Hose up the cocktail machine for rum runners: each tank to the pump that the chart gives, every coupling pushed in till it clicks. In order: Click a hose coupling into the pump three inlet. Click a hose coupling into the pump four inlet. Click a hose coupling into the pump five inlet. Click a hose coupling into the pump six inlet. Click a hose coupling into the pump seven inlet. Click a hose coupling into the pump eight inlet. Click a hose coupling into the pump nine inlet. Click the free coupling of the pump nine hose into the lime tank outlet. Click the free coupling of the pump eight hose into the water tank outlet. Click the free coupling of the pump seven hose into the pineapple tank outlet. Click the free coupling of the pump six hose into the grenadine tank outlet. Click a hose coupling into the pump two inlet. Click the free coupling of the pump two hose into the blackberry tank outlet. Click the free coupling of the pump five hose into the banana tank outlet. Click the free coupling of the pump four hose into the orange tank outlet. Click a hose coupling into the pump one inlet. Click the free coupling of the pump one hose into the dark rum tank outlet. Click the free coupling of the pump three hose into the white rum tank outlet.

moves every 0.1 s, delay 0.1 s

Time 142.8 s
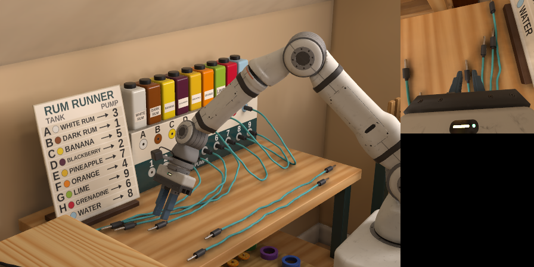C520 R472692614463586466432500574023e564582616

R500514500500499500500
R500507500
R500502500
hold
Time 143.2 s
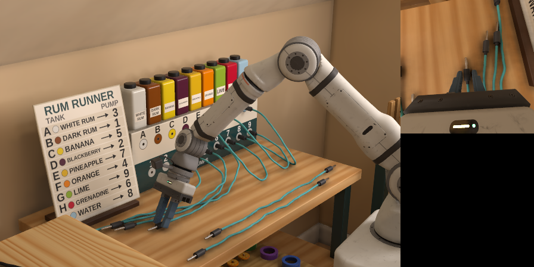C520 R472697614463587466432500573023e561585617

hold
R500500500500500500477
hold
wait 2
R500498500
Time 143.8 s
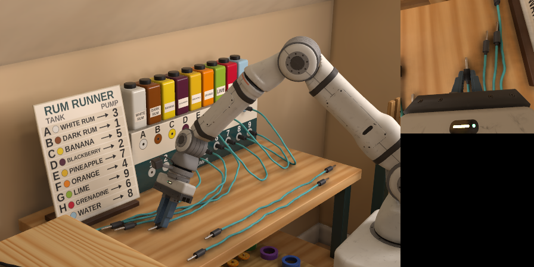C520 R472697614463587466432500573015e561585617

R500488500500501500500
R500475500500502500500
R501461502500505500500
R503453506500508500500
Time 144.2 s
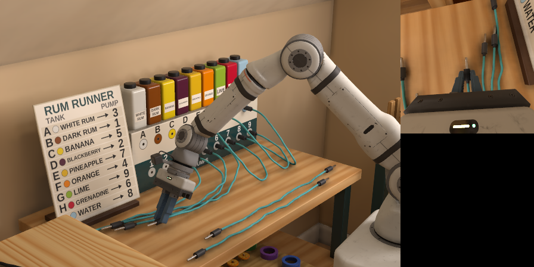C520 R472692614463586466433500574015e563583616

R512452521500512500500
R521458536500516500500
R528468548500518500500
R532478553500519500500
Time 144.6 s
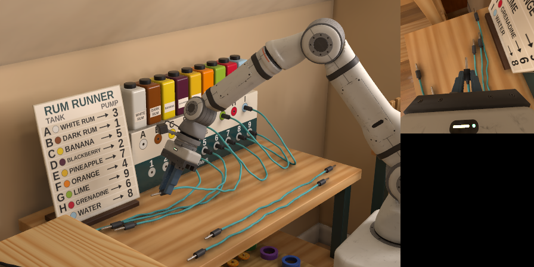C520 R476673623457586473446500584015e576572616

R534484556500519499500
R535485557501519499500
R535485557501519499500
R535484558501519500500
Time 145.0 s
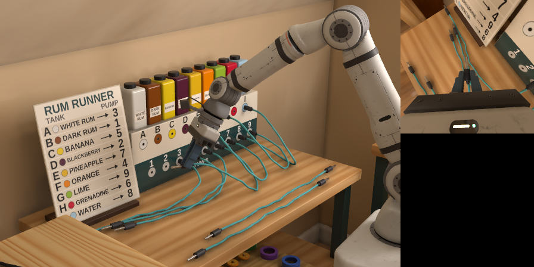C520 R490665646452586485471500596015e589566620

R535484558500519500500
R535484558500519499500
R535484557500520499500
R535485558501520500500
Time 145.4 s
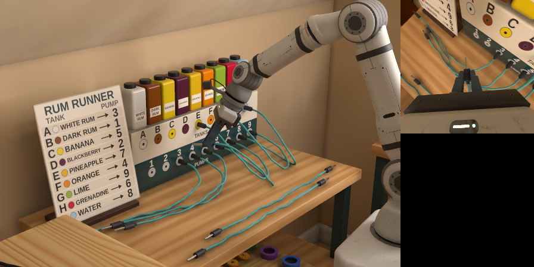C520 R505658670450586499498501600015e599562622

R536486558501519500500
R536487558501519499500
R536490559500520499500
R537493559500520500500
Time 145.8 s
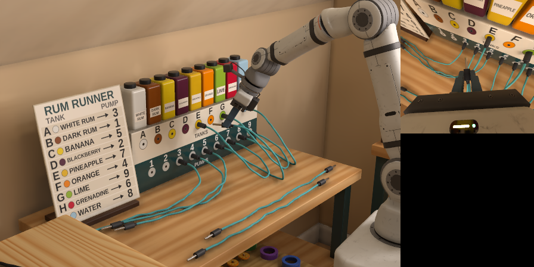C520 R520652694451586513526500597015e606561626

R537494559501520500500
R536494559501519499500
R529500558500518499500
R520509556500516500500
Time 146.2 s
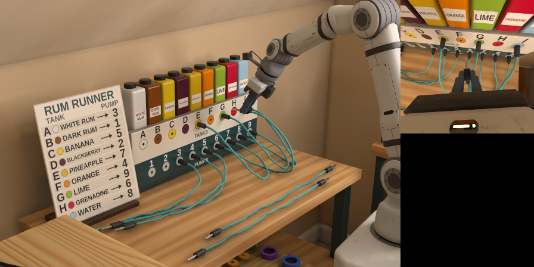C520 R535649718457586526552500585015e608563632

R506519544501511500500
R495526529501506499500
R490524516501503499500
R491518509
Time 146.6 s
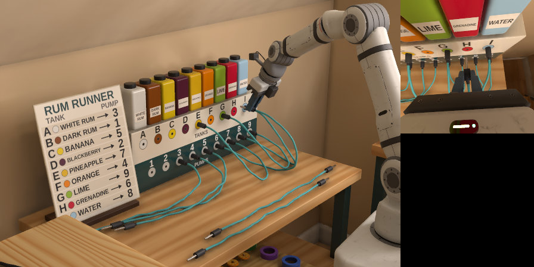C520 R539655737462587533566500575015e604569644

R496508504
R499503501
hold
hold
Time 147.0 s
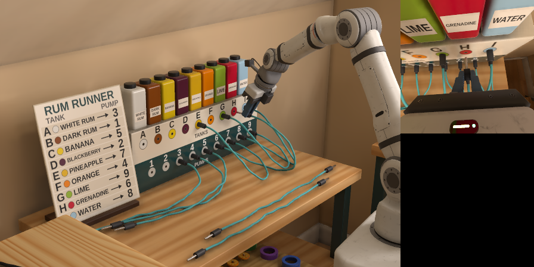C520 R537660740463587534567500575015e602572647

hold
R497500502
R495500505500501500500
R493500507
R492499508
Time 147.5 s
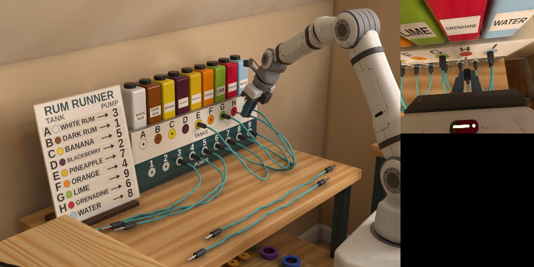C520 R535660741463587534567500574015e601572648

R491500509
R490500510
R490500509
R488500511
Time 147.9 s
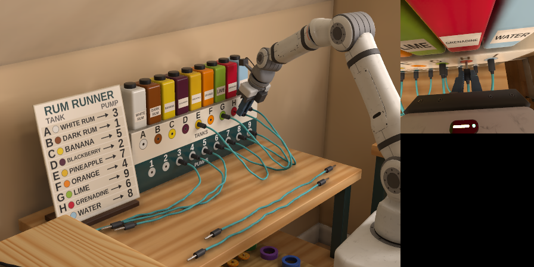C520 R532660744464587533567500574015e599575651

R488500511
R487500512
R489500510
hold
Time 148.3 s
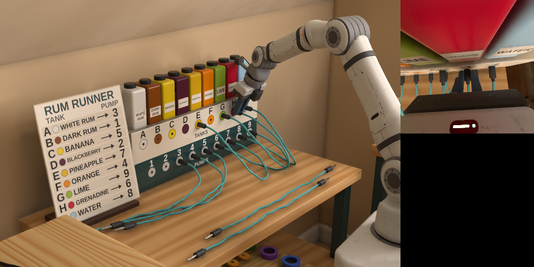C520 R529660747464588532567500574015e596578654

R498500502
R501500499
hold
R501499499
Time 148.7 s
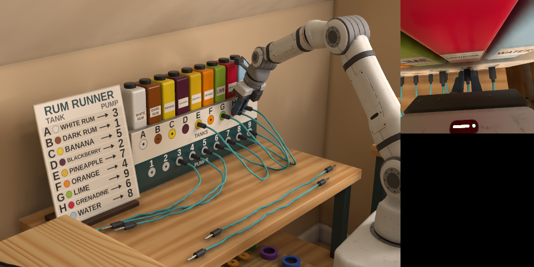C520 R529660747463587534567500574015e596578654

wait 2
R501499499500500501510
R501499499500500501508
hold
R501499499
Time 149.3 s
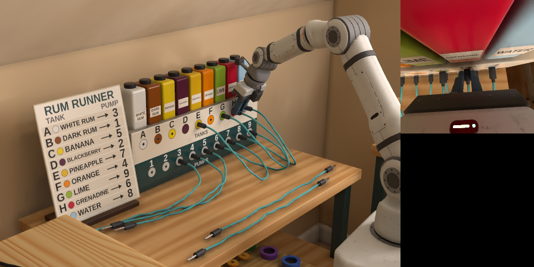C520 R529660747463587533567500574020e597577653

R502494498
R504483496
R506472487500497500500
R506466474500494500500
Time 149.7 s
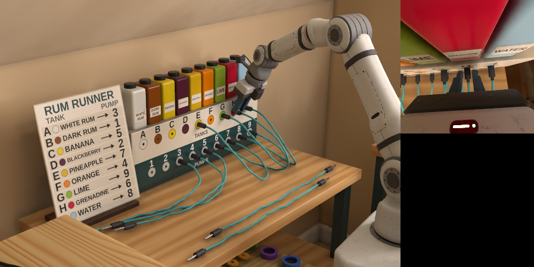C520 R530657746463587534567500574023e598576652

R502474458500489500500
R494490443500483500500
R488505434500479500500
R487511431499477500500
